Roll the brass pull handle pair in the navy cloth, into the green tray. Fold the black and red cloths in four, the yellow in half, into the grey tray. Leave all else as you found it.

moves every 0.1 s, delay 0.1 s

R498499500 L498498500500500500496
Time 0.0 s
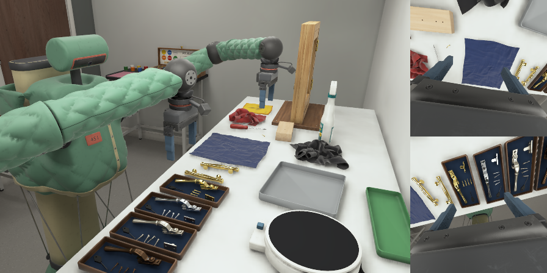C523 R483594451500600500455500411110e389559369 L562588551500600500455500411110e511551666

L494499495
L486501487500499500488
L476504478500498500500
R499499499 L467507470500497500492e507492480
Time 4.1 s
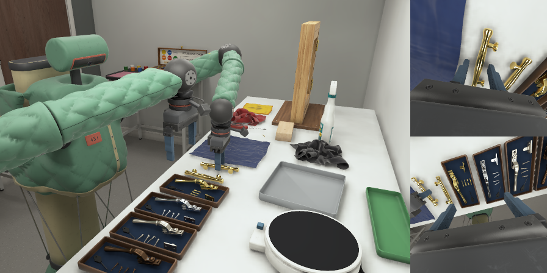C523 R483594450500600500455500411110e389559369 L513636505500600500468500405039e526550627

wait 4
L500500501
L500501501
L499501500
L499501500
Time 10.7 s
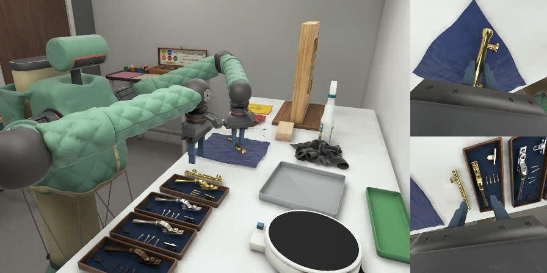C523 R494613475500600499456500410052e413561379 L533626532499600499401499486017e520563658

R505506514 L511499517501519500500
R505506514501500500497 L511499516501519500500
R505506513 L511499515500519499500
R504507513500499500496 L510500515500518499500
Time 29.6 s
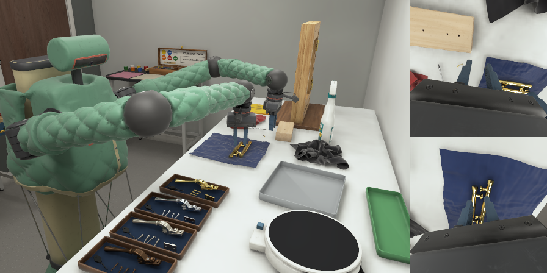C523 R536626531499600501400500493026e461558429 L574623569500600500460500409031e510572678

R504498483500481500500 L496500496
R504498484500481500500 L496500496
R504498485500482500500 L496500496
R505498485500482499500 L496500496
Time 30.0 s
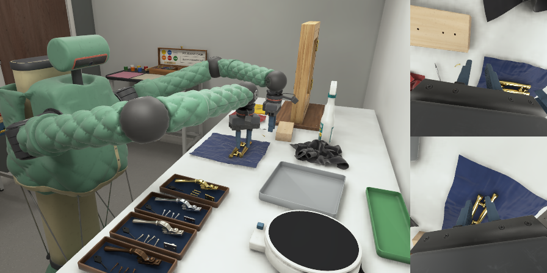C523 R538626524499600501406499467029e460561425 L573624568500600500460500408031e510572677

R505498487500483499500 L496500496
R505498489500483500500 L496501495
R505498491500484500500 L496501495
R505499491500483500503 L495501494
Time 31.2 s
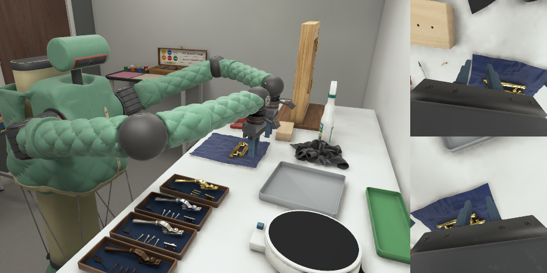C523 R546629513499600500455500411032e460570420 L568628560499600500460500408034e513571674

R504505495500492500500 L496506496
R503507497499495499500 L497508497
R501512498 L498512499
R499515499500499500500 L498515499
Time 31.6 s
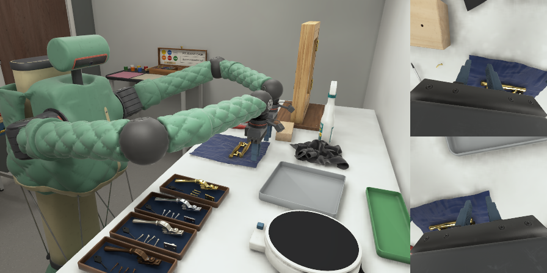C523 R548632512500600500460500408032e460572420 L568632559499600500460500409034e513572673

R499510499 L499509500
L499502500
hold
hold
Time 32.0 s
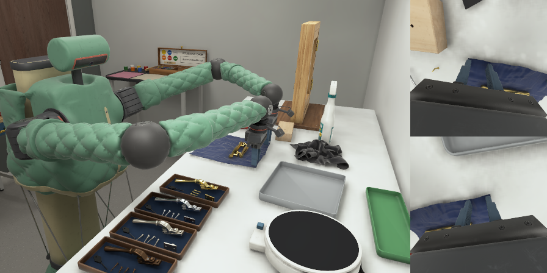C523 R548635512499600500461500408032e461574420 L568635559499600500460500409034e514573673

hold
R500501500 L499501499
R500503499 L499504498
R500504499 L498505498
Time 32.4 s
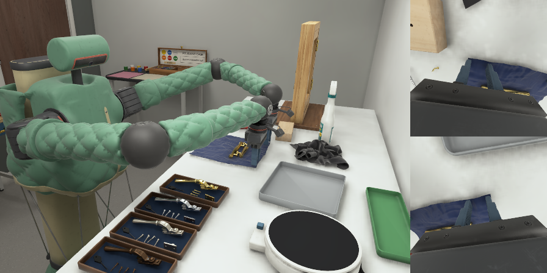C523 R548636512499600500461500408032e461574420 L568636559499600500460500409034e514574673

R499504499 L498504498
R499502500
hold
hold
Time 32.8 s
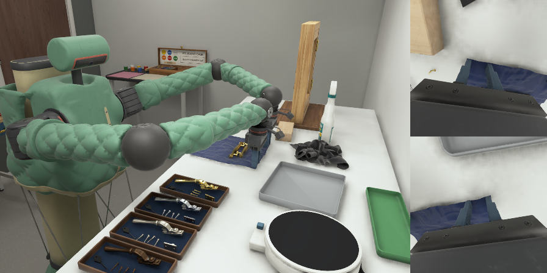C523 R548637512499600500461500408032e461575420 L568637558499600500460500409034e514574673

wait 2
R499500500 L499499499
R498501500 L499501499
R498502500 L499502500
R499501499 L498502500
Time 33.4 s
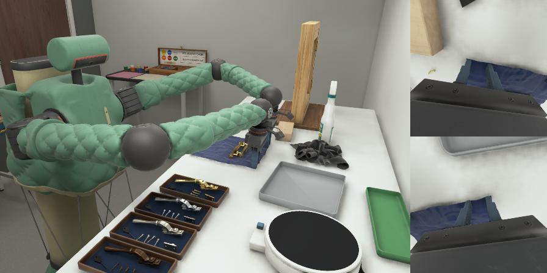C523 R548638512499600500461500408032e461576420 L568638558500600500460500409034e514574673

R499502499
hold
L499501500
R499502500500500500497 L499501500500500500495
L498501499
R499502501500500500492 L498501498500500500490
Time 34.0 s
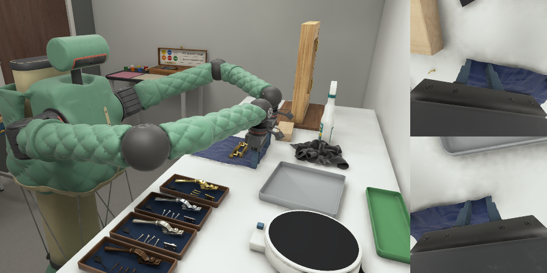C523 R548638512500600500461500408032e461576420 L568638558500600500460500409034e514574673

R500502502 L498501498
R500502502500500500497 L498501498500500500497
R500501502 L498501497
R499501502500500500496 L498501497500500500496
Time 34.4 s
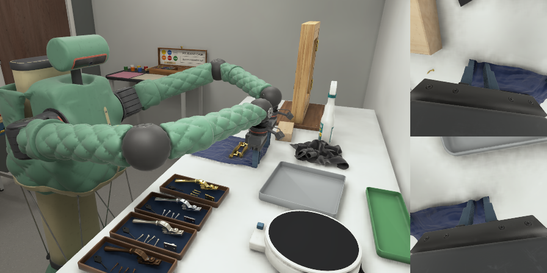C523 R549638513500600500460500408021e462576421 L567638557500600500460500409021e515574672

R499502502 L497501498
R499502502500500500496 L497501498500500500496
R500501503 L497501498
R500501503500500500497 L498501498500500500496
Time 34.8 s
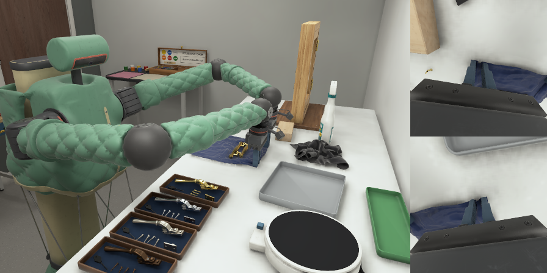C523 R549638513500600500460500408013e462576422 L567638557500600500460500408014e515574672

L498501497
R499502502500500500495 L498501497500500500495
R499502502500500500495 L497502497500500500495
R500501502
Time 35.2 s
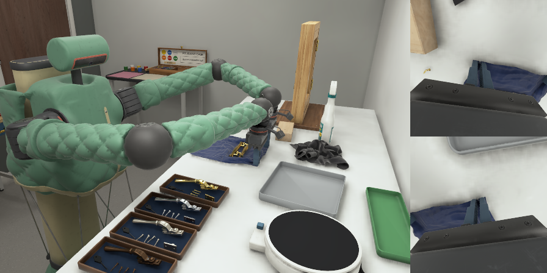C523 R549638514500600500461500408007e463576423 L567638556500600500460500408007e515574671

R500501502 L497501498
R500502502
hold
L498502499
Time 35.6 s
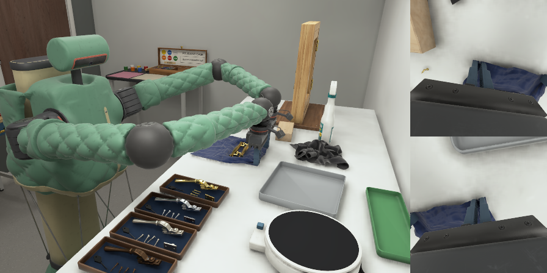C523 R550638515500600500461500408007e463576423 L566638555500600500460500408007e516574671

R498501500
hold
R499502500
L499501501
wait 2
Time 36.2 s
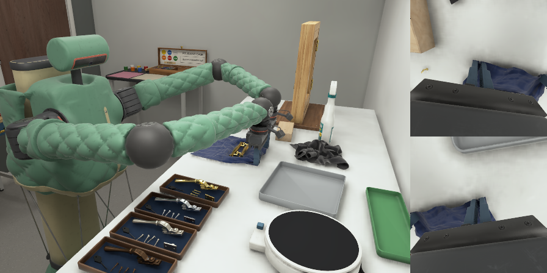C523 R550638515500600500461500408007e463576423 L566638555500600499460500408007e516574671

L498501500
hold
R499501500
R498498500 L498498501
R497494501500500499500 L497494501
R496489501499500497500 L496489501500500498500
R494483502499500496500 L494485501499499496500
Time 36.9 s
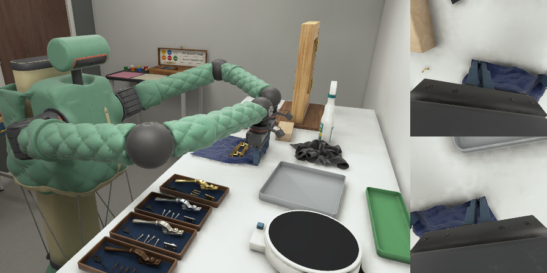C523 R549636516502600499460500408007e463574423 L566636555502600499460500408007e515574671

R492482502498500494500 L492483502498499494500
R492483503498500493500 L492484503498500493500
R491485503497500492500 L491485503497500492500
R490486503496500491500 L491487503496500491500
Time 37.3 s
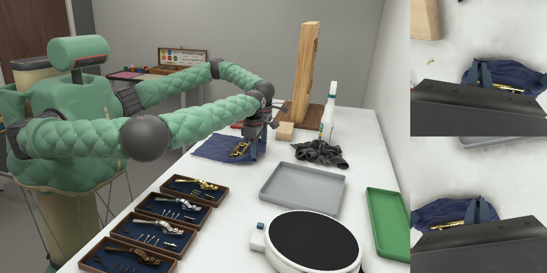C523 R547630517510599496460501408007e460569421 L563630556510599496461501408007e512573676

R489488504496500490500 L490488504496500491500
R489491504496500491500 L489491504496500491500
R489492504496500491500 L489493504496500491500e491504513
R489493504496500491500 L489493504495500490500e490504513
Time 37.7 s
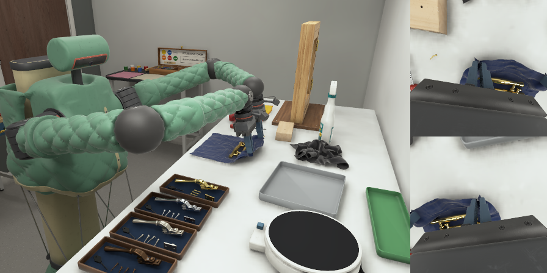C523 R543626519524597490461500408007e457563420 L559627558523597491461501408007e507575683

R488494504496500490500 L489493504496500490500
R488495504495500490500 L488495504496500491500
R488497505495500491500 L488497504496500491500
R488498505496500491500 L489498504496500491500
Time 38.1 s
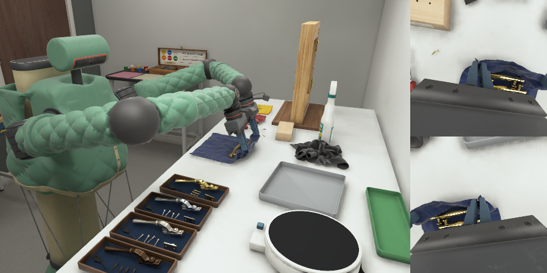C523 R538625520537592484461500408007e456557421 L555625560537592485461500408007e502577690

R488499504496500491500 L489500504496500490500
R488501503496500490500 L489501503496500490500
R489502504496500490500 L489501503496501491500
R489502504496500490500 L489502503496501491500
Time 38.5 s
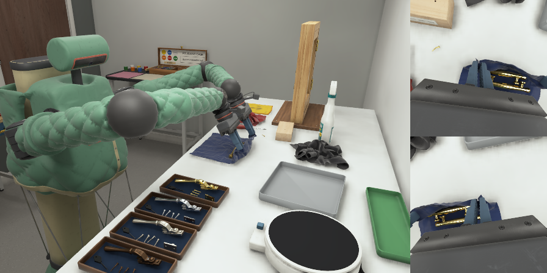C523 R534626522549584479461500408007e455554421 L551626561549585480461501408007e497582695

R491503504496500491500 L491503503496500490500
R491505503496500491500 L492505503496500490500
R492507502496500491500e505498509 L492506503496500491500
R493508502496500491500 L493507502496500491500
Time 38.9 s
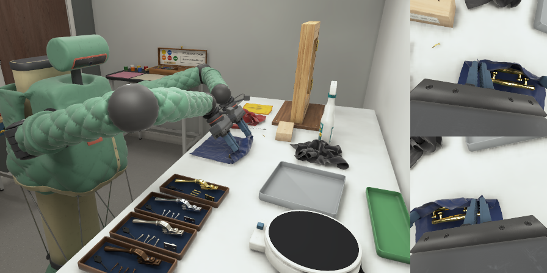C523 R530628524560576474461500408007e455552424 L548628563560576475460501408007e493587700

R494507502497500493500 L495507501496500493500
R496506501498500495500 L496505500497500495500
R498503500499500497500 L497502500499500497500
hold
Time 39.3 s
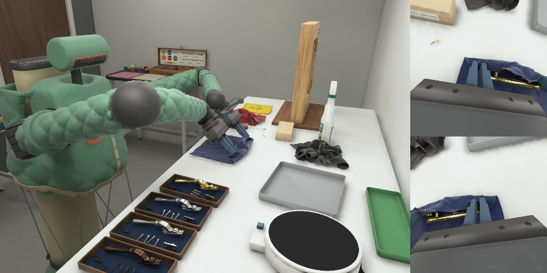C523 R529631524566570472461500408007e456551426 L546631563566570472461500408007e491590703

hold
hold
R496498499 L498498502
R494498499 L496499503
R493498500 L495499504
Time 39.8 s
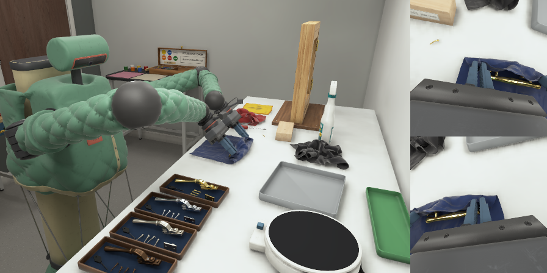C523 R528631524566570472461500408007e456551426 L546631564566570472461500408007e490590703

R493499500 L495498504
R493499499 L495498504
R493499499 L495498503
L496498502
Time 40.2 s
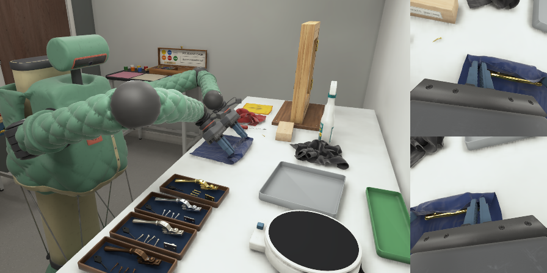C523 R526631524566570472461500408007e456551425 L544631566566570472461500408007e488591705

hold
hold
hold
R498498500500500500505 L499499500500500500505
hold
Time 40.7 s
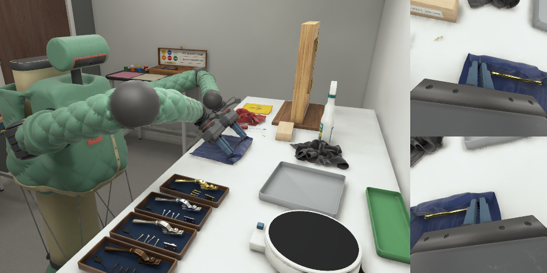C523 R526631524566570472461500408009e456551425 L544631566566570472460500408007e488591705

R499499500500500500508 L499498500500500500510
R499499499
hold
hold
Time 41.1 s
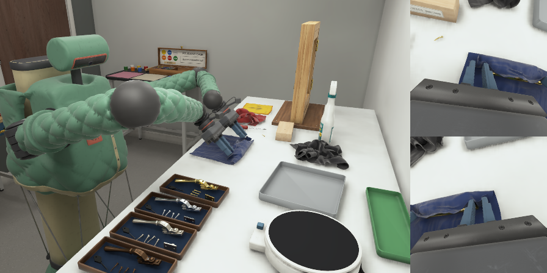C523 R526631524566570472461500408017e456551425 L544631566566570472460500408017e488591705

R499498500500500499509 L498498499500500500509
hold
R499499500500500500500
hold
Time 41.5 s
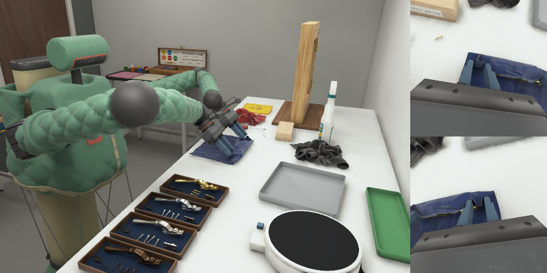C523 R526631524566570472461500408026e456551425 L544631566565570472460500408026e488591705

hold
hold
R492495502500500501500 L493495502
R485492505501500503500 L485492505501500502500
R477488509502500505500 L478489510502500505500
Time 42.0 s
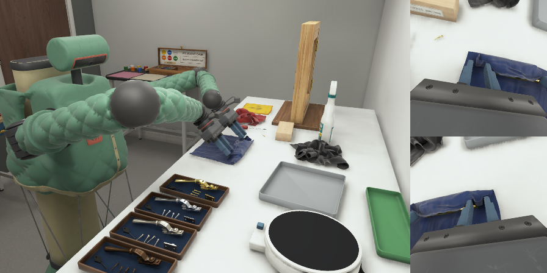C523 R522630526564572472461500408026e455550426 L540629568564572472460500408026e487592706

R472488511504500508503 L474488513504500508503
R471488512505500512500 L472488515505500511500
R472489511507500515507 L473489515506500514507
R474491510507500516500 L475491515507500517500e497492501
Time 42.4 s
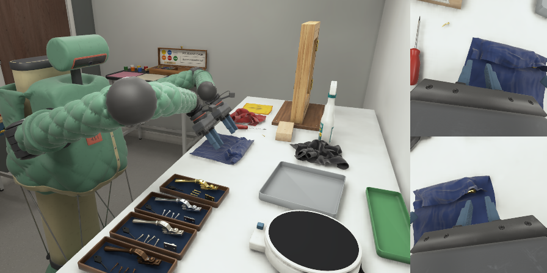C523 R510625531550584479461500408033e454549424 L529625574551583478460500408033e483592709

R474493509508500517500 L476493515508500518500e500492499
R474495509508500517500 L475495515509500518500
R473498510508500517500 L474498514509500518500
R474501511507500517500 L475500512508500517500
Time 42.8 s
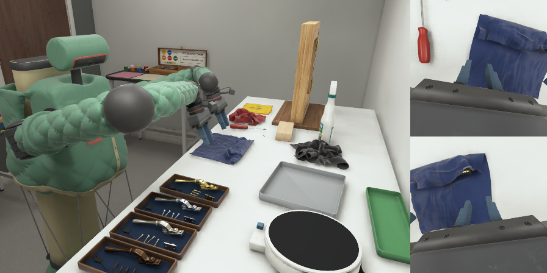C523 R500624535529595488461500408033e454553420 L520624580529595488460500408033e483589709

R475503511507500516503 L475502512507500516503
R475505510507500516500 L475505512507500516500
R477506509506500515500e507521498 L477506510507500516500
R481506508505500513500e507518501 L481506508506500513500
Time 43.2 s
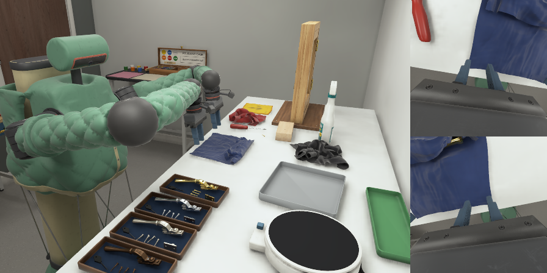C523 R491627539507600497461500408036e456561419 L510627584507600497460500408036e484589708

R486505506504500509500 L486505506504499509500
R491503503503500505500 L492502503502499505500
L496499501501500502500
hold
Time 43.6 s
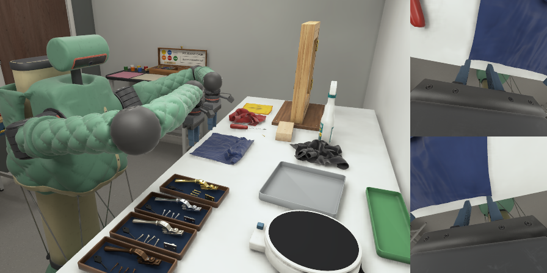C523 R488628540500600500461500408036e457565418 L508628586500600500460500408036e484589708

hold
R499501500 L499502499500499500500
R499505499500501500500 L499505499500498500500
R499510498 L499509499500497500500
R499512497500501500500 L499512499500496500500
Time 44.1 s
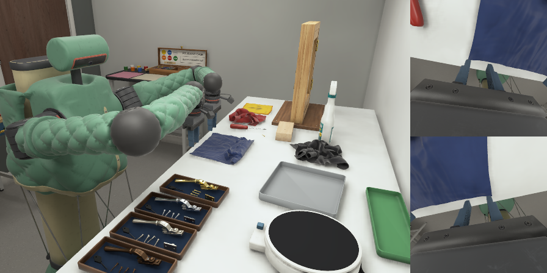C523 R488630540500600500460500408036e457566418 L508631586500600500463500407036e484590708

R498513498499501500500 L499513498501495500500
R498513498 L499512498500495500500
R499511498500501500500 L499509499500496500500
R499507498 L499507500
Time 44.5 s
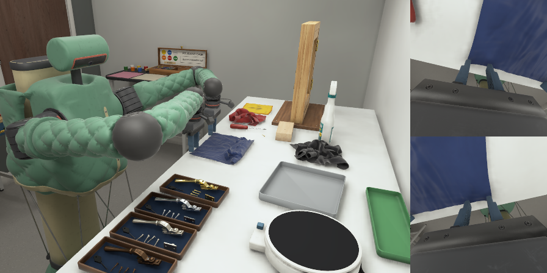C523 R488636539500600499459499409036e458569418 L508636585500600500468500405036e485591708

R499503499 L498503499500499500500
hold
hold
hold
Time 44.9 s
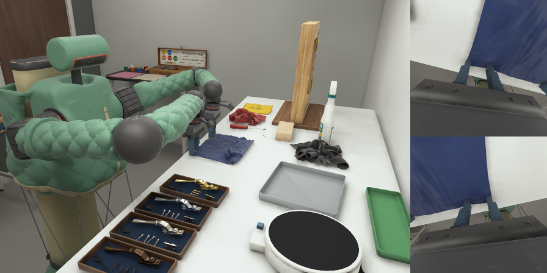C523 R488637539500600500458500409036e458570417 L508637585500600500470500405036e485591708

R499499499
R499500499 L499500499
R499501500 L499501499
R499501500 L499501500
R499502500 L499501500
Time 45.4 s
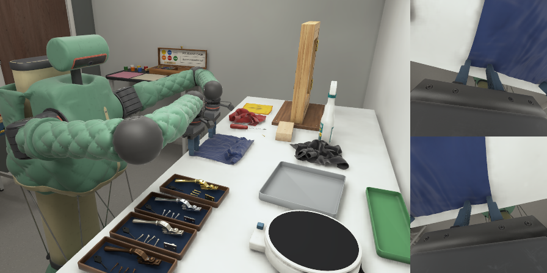C523 R488638539500600500458500409036e458570417 L508638585500600500470500405036e485591708

hold
R499502500500500500495 L499501499500500500495
R499502501
R499502501500500500494 L498501498500500500490
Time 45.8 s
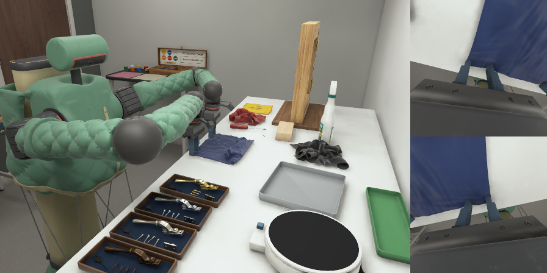C523 R488638539500600500458500409031e458570418 L508638585500600500470500405036e485591708

R500501502 L498501497500500500490
R500501502500500500496 L498501497500500500490
R500501502 L498501497
R499501502500500500496 L498501497
